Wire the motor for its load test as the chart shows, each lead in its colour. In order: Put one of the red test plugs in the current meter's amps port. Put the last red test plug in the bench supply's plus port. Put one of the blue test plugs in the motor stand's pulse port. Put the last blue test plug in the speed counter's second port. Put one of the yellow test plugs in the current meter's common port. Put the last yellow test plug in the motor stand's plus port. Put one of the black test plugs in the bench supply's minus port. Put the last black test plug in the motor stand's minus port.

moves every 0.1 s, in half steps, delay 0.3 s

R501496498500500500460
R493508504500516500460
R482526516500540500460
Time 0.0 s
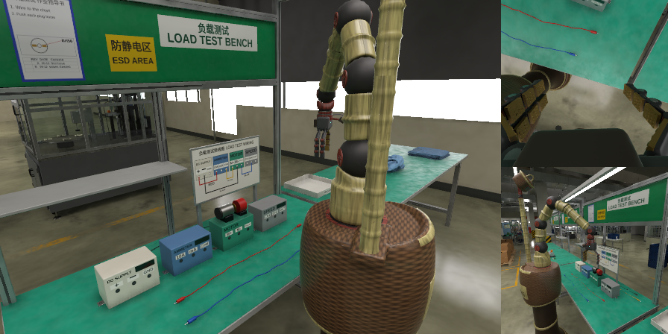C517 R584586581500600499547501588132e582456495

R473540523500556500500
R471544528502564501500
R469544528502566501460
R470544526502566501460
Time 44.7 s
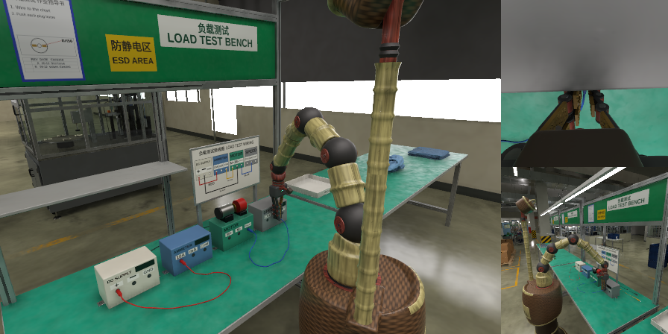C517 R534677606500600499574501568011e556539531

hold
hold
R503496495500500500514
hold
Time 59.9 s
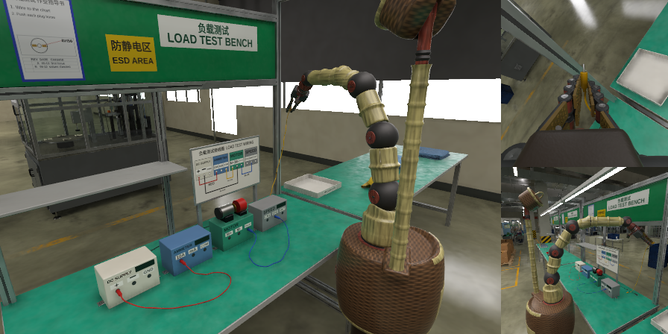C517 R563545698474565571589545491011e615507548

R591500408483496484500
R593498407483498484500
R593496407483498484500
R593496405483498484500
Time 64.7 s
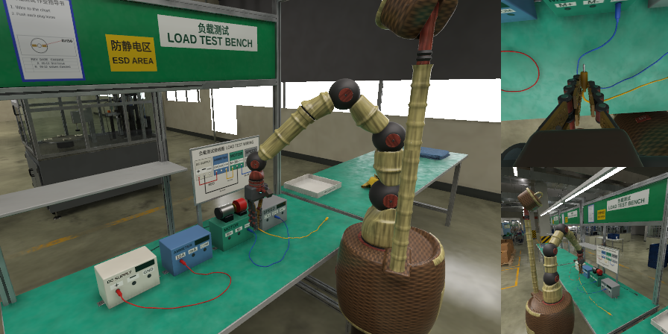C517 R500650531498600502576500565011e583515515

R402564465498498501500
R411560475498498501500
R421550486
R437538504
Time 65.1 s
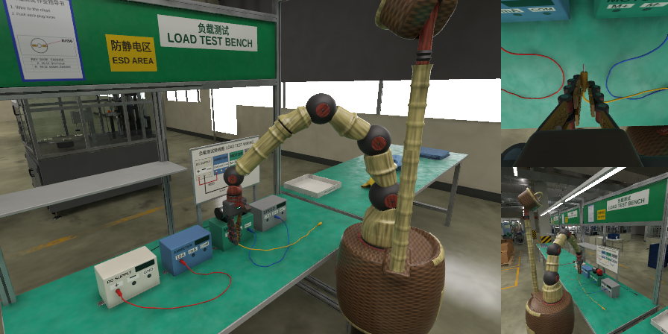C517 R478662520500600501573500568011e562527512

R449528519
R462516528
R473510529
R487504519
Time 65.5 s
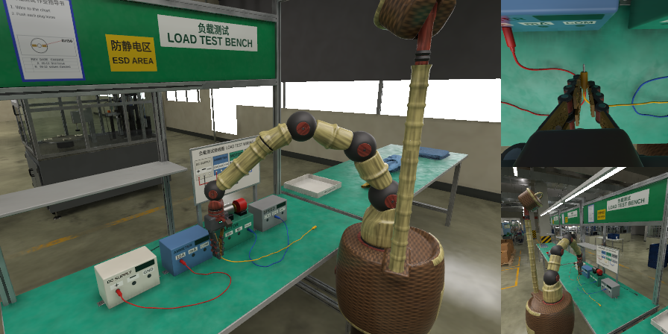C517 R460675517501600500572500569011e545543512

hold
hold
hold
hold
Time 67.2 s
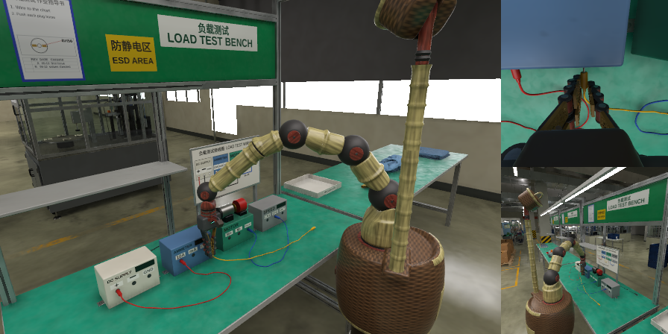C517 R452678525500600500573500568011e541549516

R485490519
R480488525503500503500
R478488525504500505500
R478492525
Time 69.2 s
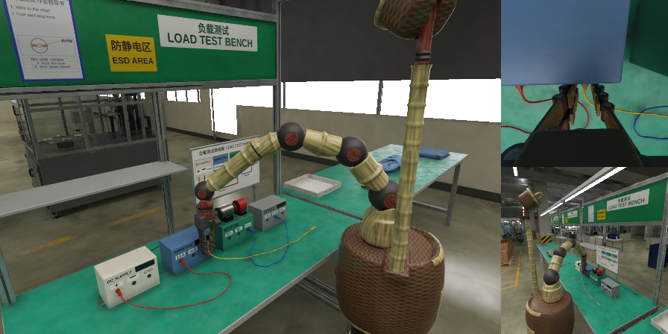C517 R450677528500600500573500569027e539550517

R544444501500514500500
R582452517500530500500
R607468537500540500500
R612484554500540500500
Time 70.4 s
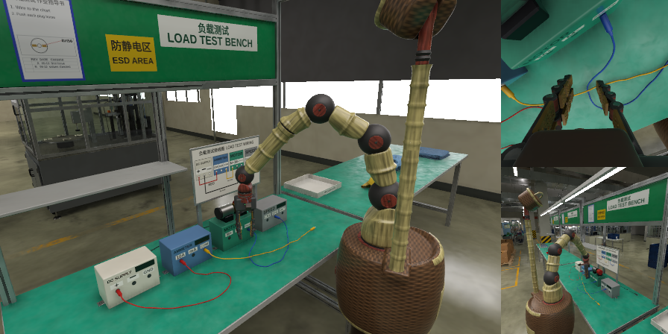C517 R493667548499600501598501518044e569525525

R609498565501542498500
R609498565501542498500
R611498565502542499500
R611498565501542498500
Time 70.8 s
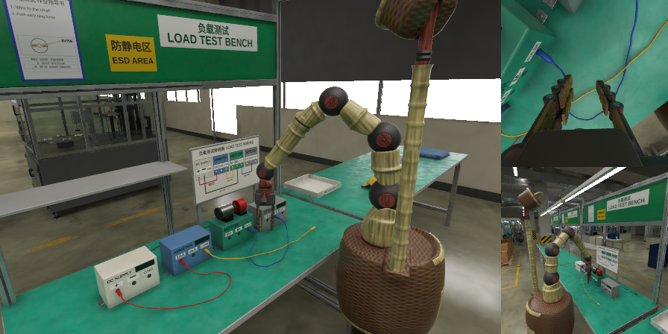C517 R516667561500600501599501487044e582520529

R611496565503542497500
R610498567503542497500
R609508565501540498500
R606522562501536498500
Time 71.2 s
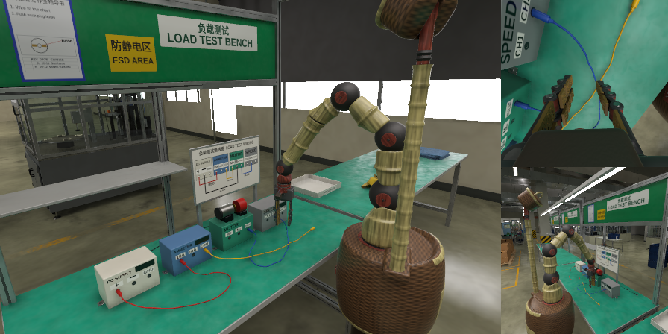C517 R542667576500600502589500454044e596516534

R596534555503526497500
R578542545
R558540535501502498500
R540532523
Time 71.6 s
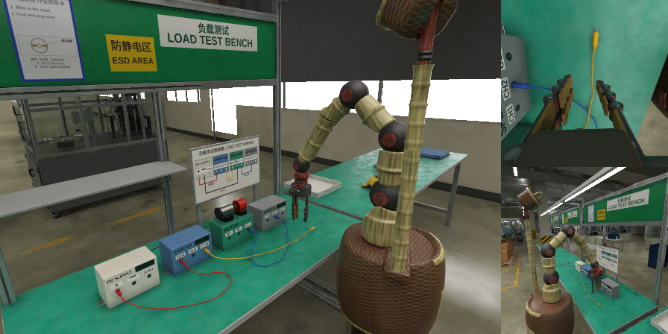C517 R565671590501600502573500431044e603517541

R522518512
R509508503
hold
hold
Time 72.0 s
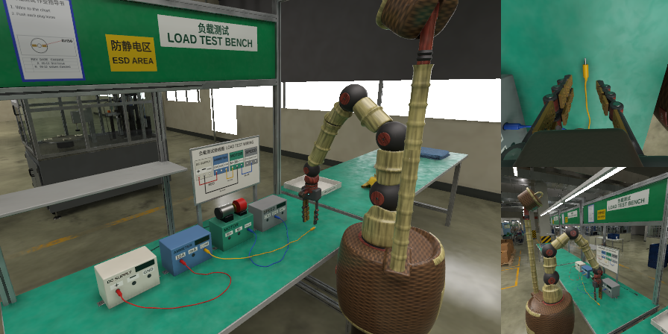C517 R576678596502600502571500429044e604520547

hold
hold
hold
R501496496
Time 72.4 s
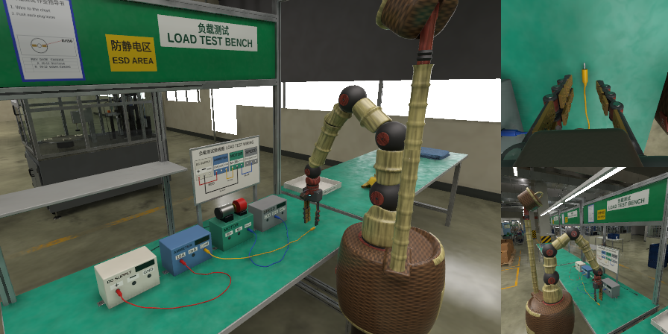C517 R577679597502600502571500430044e604520548

hold
hold
hold
R499518496500500500483
R499538496
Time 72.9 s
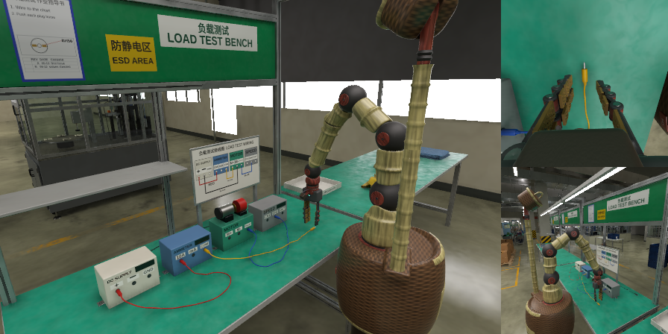C517 R577679596502600502571500430043e604520547

R501542496
R501532498
R503526497
R501520498
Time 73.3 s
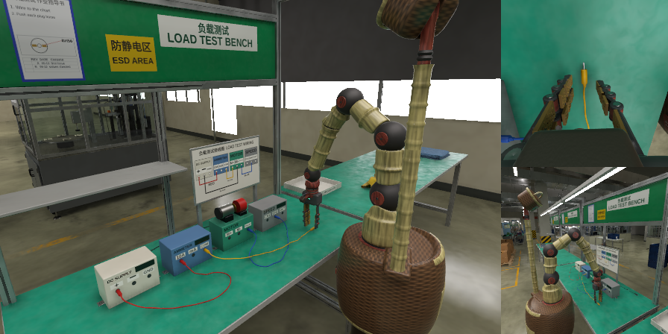C517 R576686596503600502571499430042e601524552

R500510500
R501506498500502500490
R501506498500502500490
R501506498502500499490
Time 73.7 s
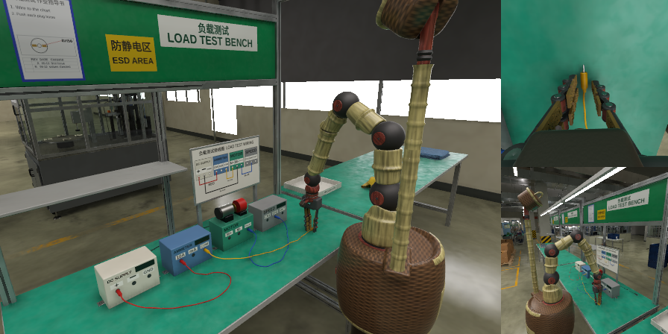C517 R576690596502600502571500430027e600526554

R503504497499500498481
R505504494499500498500
hold
hold
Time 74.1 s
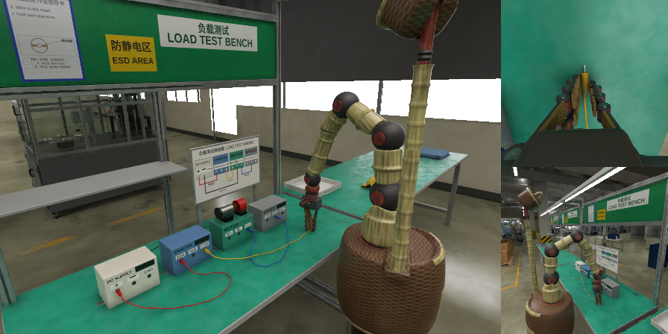C517 R576690596502600503571501429014e600527554

hold
hold
hold
hold
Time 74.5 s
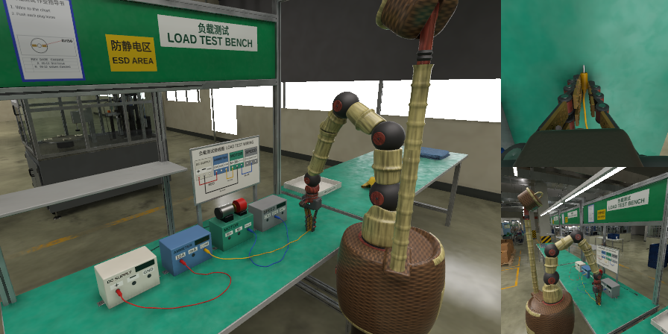C517 R576690596502600503570501429011e600527554

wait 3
R499474490499494498500
R489444484499488498500
R461416474500472500500
R435412457500456500500
R412426445500448500500
R401448436498446499500
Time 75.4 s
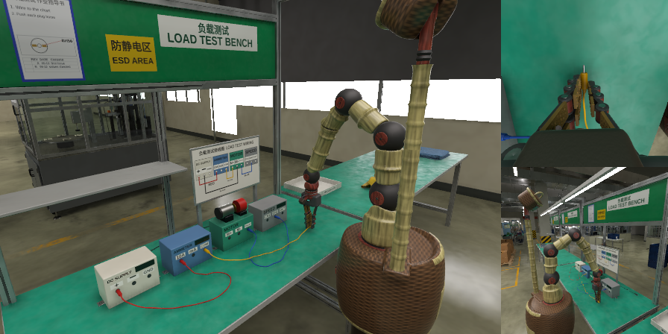C517 R574683594502600503575500434011e601523550

R394472432498448501500
R389486431498450501500
R389494429496450501500
R389496429497448503500
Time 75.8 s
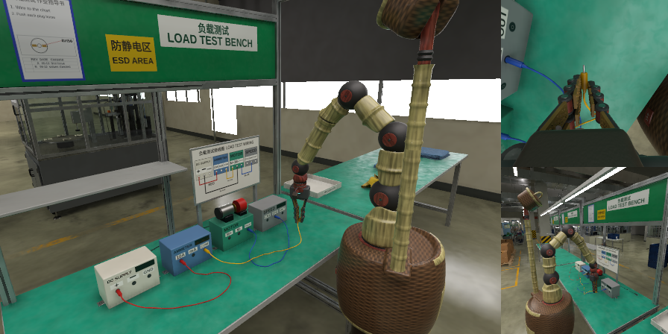C517 R552669581502600505595499470011e598516535

R391498430499448502500
R391498430499450502500
R389498431499450502500
R389500431497450503500
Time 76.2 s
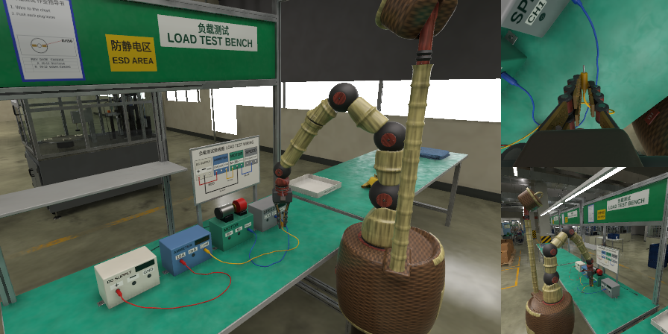C517 R532669568501600504600499502011e590517532

R389504431499450502500
R392508432499450502500
R401514440499452502500
R413520455498456501500
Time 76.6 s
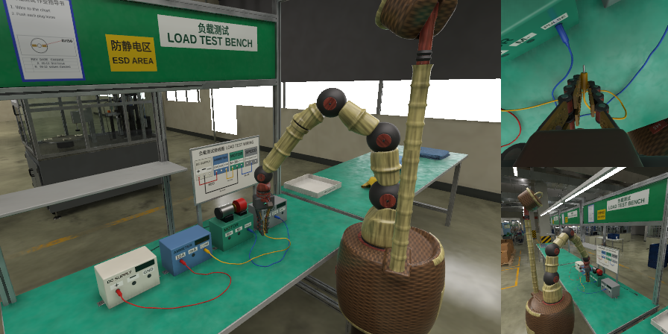C517 R508669554500600504593499537011e578521527

R428520482499470502500
R444520508499484502500
R461516522
R474510525
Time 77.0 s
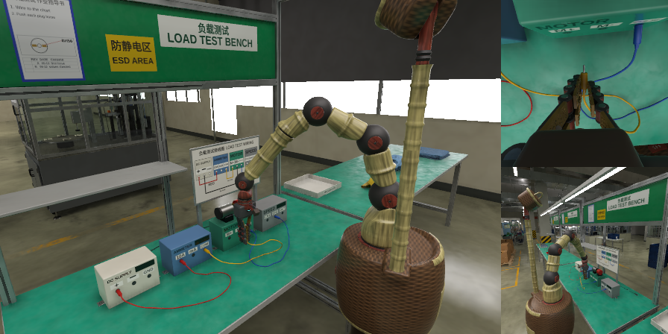C517 R488673542499600503576499565011e564529523

R486504517
hold
hold
hold
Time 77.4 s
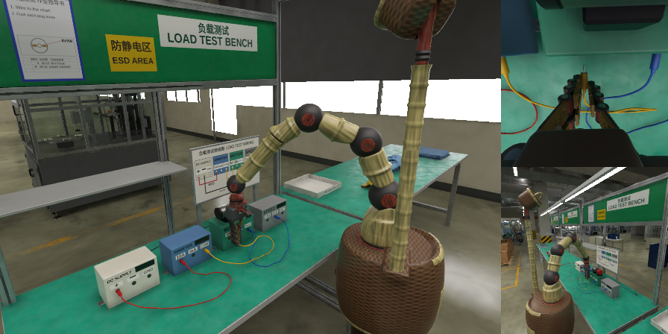C517 R480677546498600503573500568011e557535525

hold
hold
R503496503
hold
hold
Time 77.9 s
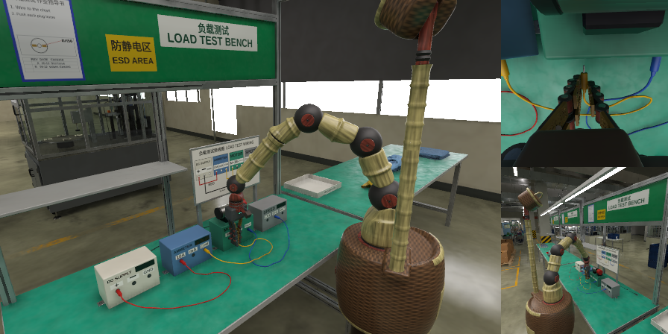C517 R480677547498600503573500568011e557535525

hold
R496496507
R492496515500498500500
R490496516
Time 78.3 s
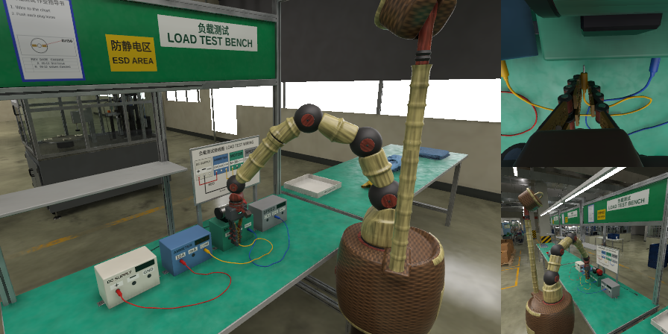C517 R480677547498600503573500568011e557535525

R493498512
R493496511
R493492511501500502500
R488492516
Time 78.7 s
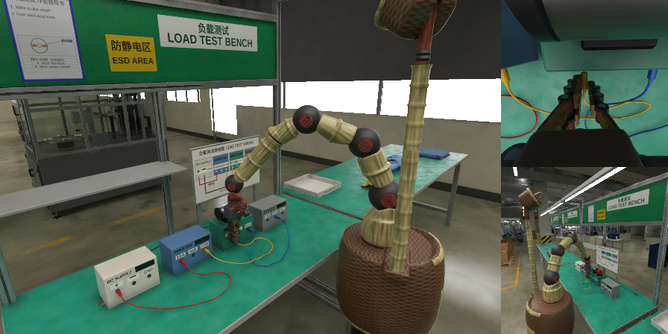C517 R478677549498600503573500569011e556536527

R484490522503500503500
R482488522
R480488525504502505500
R482492522
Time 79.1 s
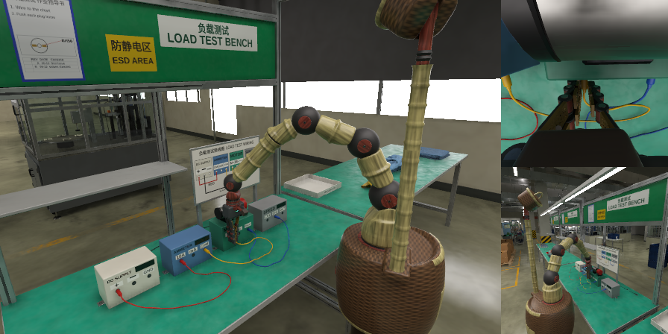C517 R476677551498600502572500569011e555537528

R488494516
R495496506504500505500
R505498496501500502500
R507498496
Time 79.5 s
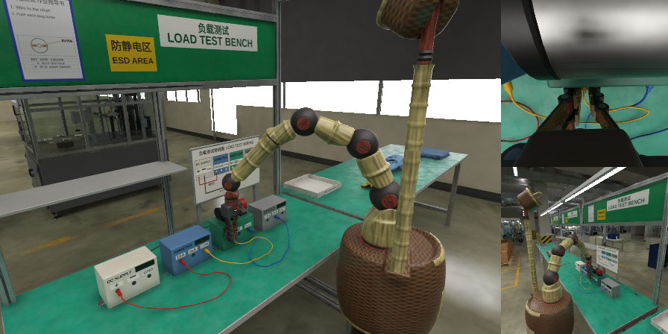C517 R475677552498600502573500569011e553539529

hold
hold
R506498498500500500515
hold
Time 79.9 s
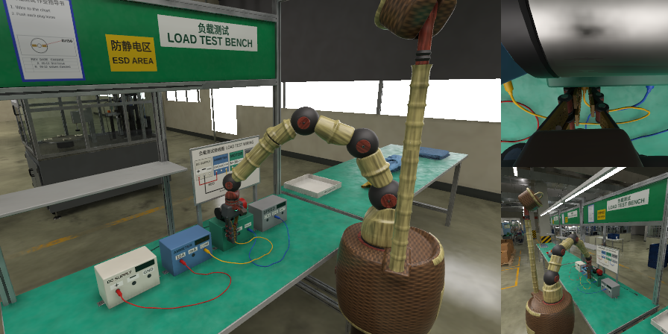C517 R475677552497600502573500569011e554538528

hold
hold
R504496499
hold
hold
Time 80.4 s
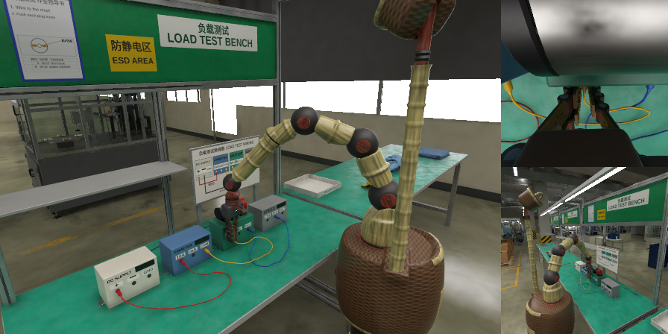C517 R475677552498600502572500569017e554538528

hold
R509482502500502500517
R519454501500504500500
R544432508499512502500
R578428524497526503500
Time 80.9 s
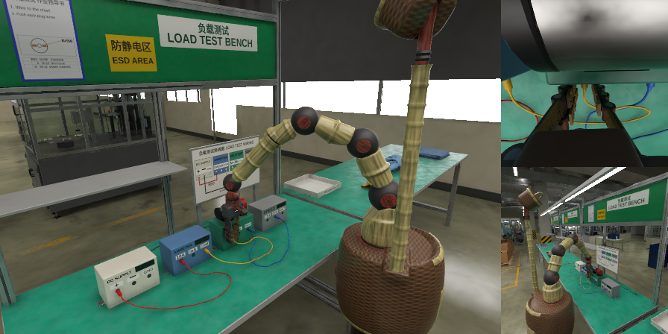C517 R475677552498600502573500569026e554538528

R602432540495538504500
R609434544495540504500
R607438549495542504500
R604446561497544503500
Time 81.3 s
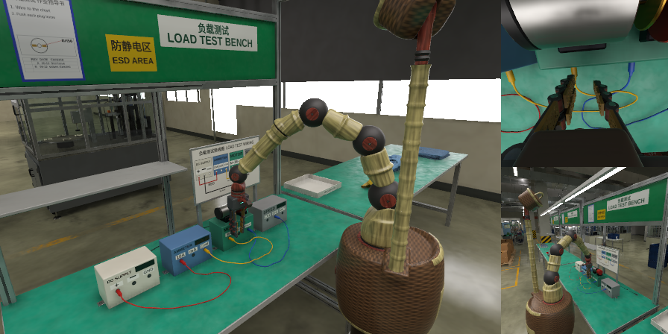C517 R487664555496600502581502558042e570525528

R596458578497544503500
R585472596497544505500
R573488610497544505500
R561500619499544504500
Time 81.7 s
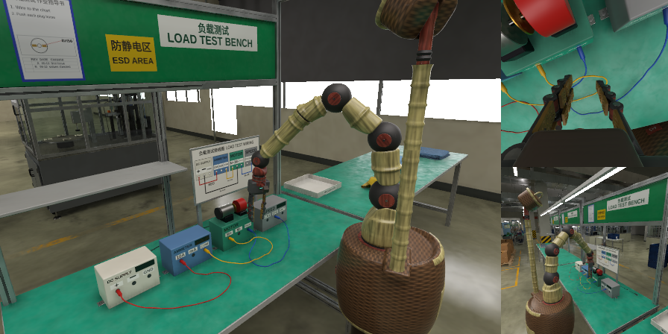C517 R509652567492600500595508530043e589515529

R554508624499542504500
R553508626501542504500
R553506626501542504500
R552506624502540506500
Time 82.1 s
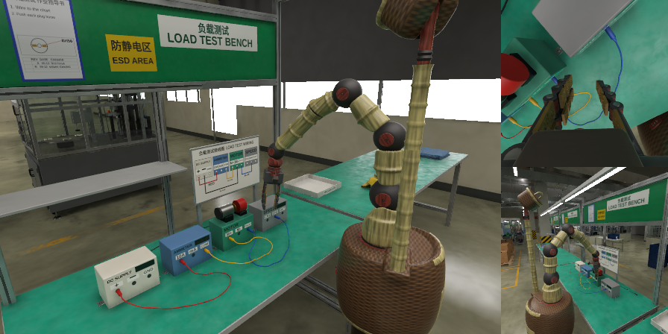C517 R523650590487599501599513499043e595515538

R554508624504540505500
R554508624504542505500
R551508622504542505500
R551508622506542505500
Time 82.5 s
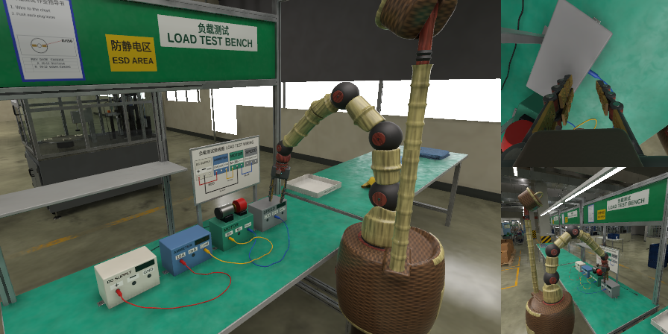C517 R532652613485599504595516473043e596517546

R544510625506542505500
R530514627506544507500
R506526617506538505500
R477536603504522501500
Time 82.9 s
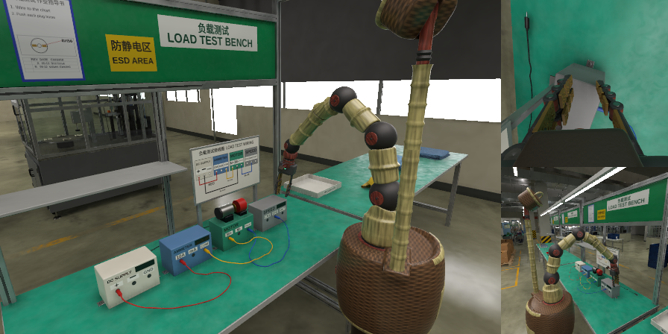C517 R544655642483598511580520443043e599524562

R449544586501508498500
R427548570
R418550562501500498500
R417548558499500498500
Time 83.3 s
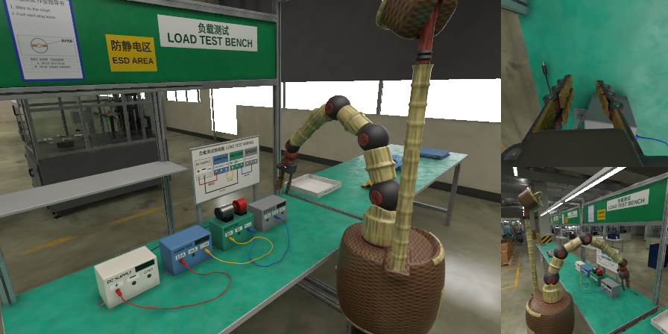C517 R544661666484597516565522428043e593537577

R424548552499498498500
R434546545499498498500
R446542537499498496500
R460540533494498493500
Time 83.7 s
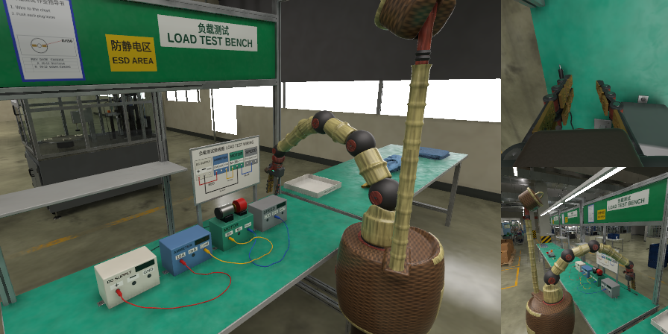C517 R527672679487598514566519427043e582556589

R470536526491496492500
R479532519494496493500
R486520510496498495500
R494506502
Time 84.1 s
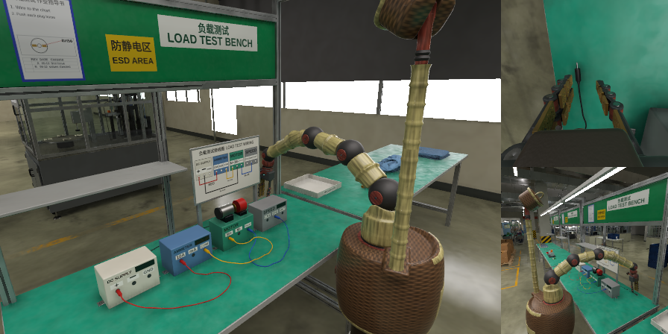C517 R517681687491599509568513427043e574577597

hold
hold
hold
hold
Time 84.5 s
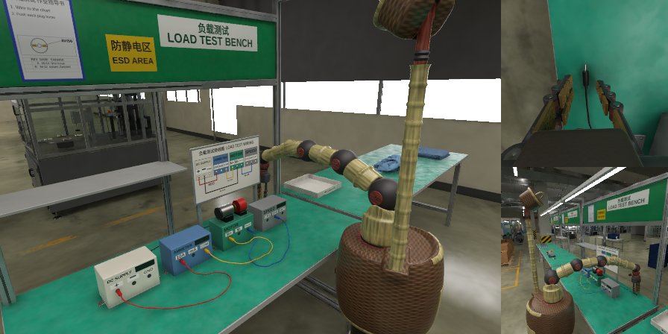C517 R514686690495600506569508428043e572585599

hold
R502498493
R503496491
hold
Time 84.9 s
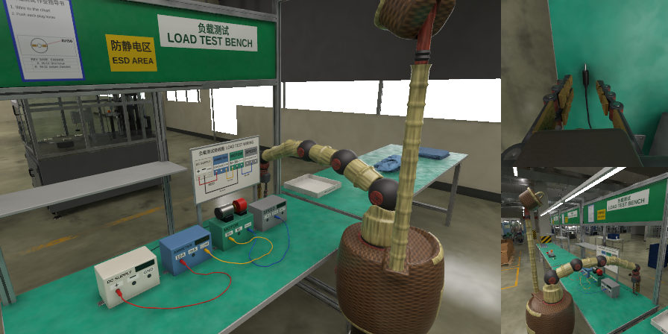C517 R514686690494600506569509428043e572585599

hold
R501496498
R501496498500500500483
R501506498
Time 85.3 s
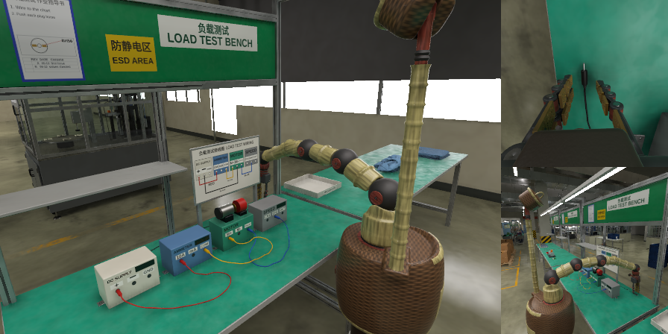C517 R514686689494600506569509428043e572584599

R501518496
R501526496
R501524498
R501514498
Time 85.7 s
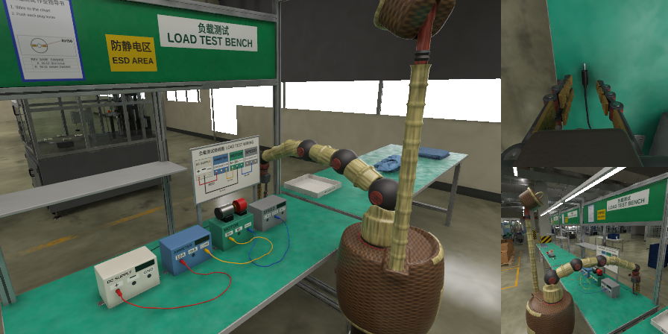C517 R514687689494600506569508428043e572586599

R501510498501500502465
hold
R496508501
R496506501
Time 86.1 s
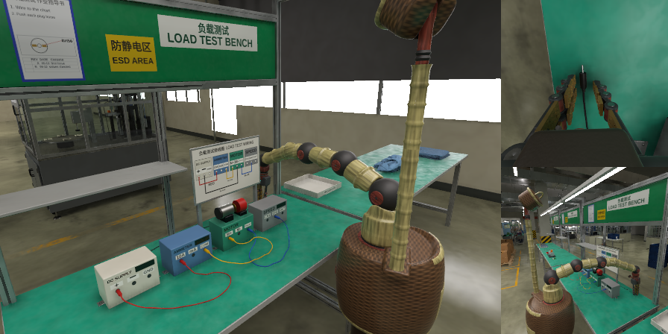C517 R515690689495600505569508428026e571589600

hold
hold
hold
hold
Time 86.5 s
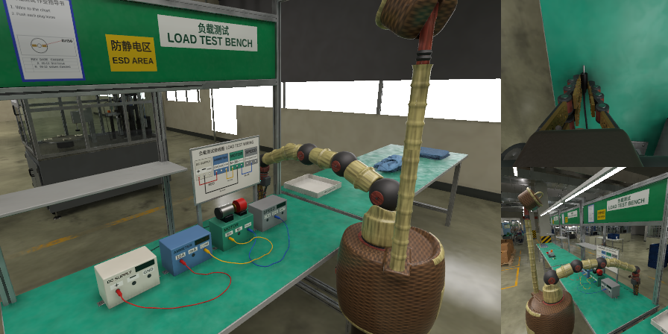C517 R515691689494600505569508428012e571590600

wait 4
R502478501506502505500
R508448506509502508500
R522408510514502512500
R536386510519502513500
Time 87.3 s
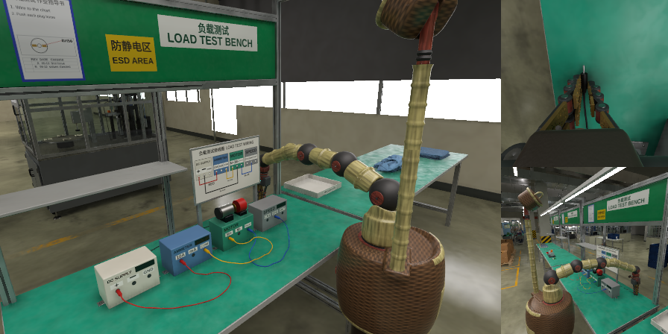C517 R514691689494600506569508428011e571590600

R552376512520500511500
R565382514520494502500
R572390518520492498500
R577394519522492496500
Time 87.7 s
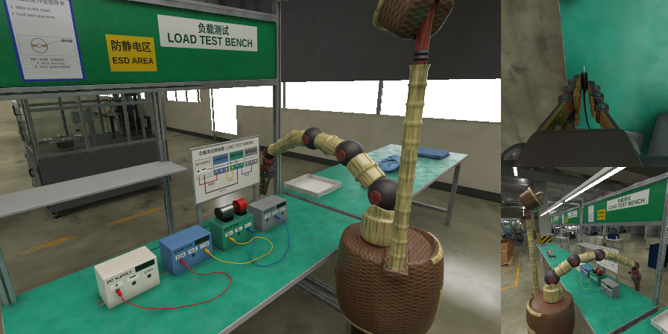C517 R519673692486597518566523429011e578569595

R578394516522490496500
R577390514522490497500
R571386512523490499500
R564382512523492499500
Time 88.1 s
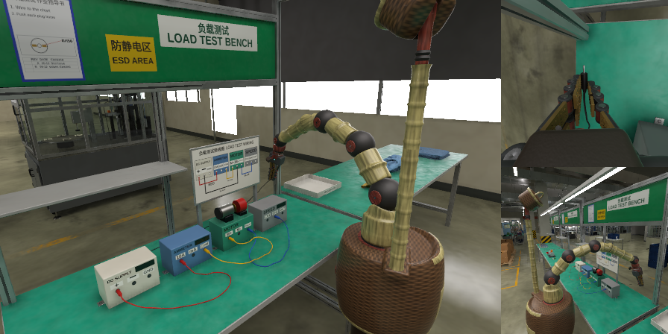C517 R537647697484593534571534439011e591543585

R549384510518494499500
R536388508516494499500
R523388506515496500500
R518386503515498500500
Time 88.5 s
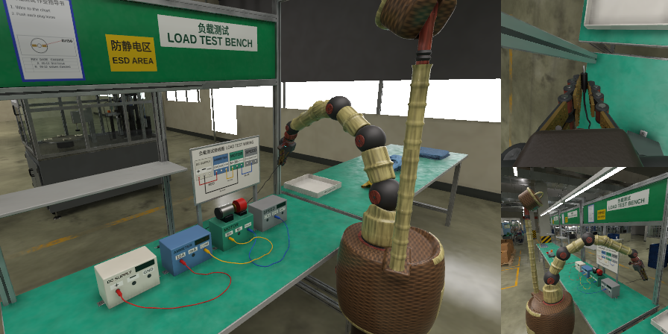C517 R549626700482587546574543449011e599532577

R511382503514498498500
R506382500515496500500
R504382501515496500500
R506384500513496500500
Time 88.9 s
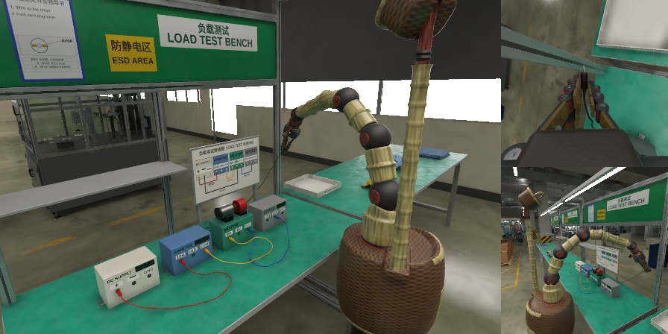C517 R554603702480582554576548456011e605523569

R504382501513496500500
R504386501513496502500
R504384501515498502500
R506384500515498502500
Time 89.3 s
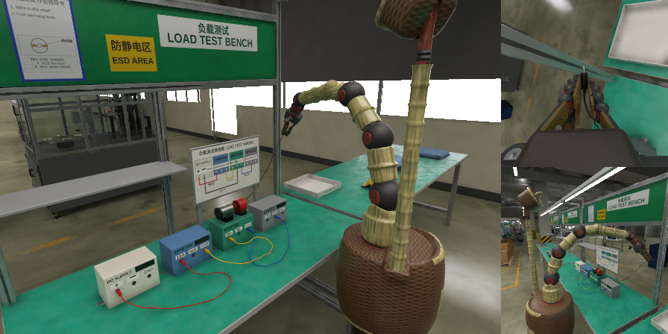C517 R555579703479576561577552463011e608517562

R504380501515496502500
R504384501513496502500
R504384501513496502500
R504384501515496502500
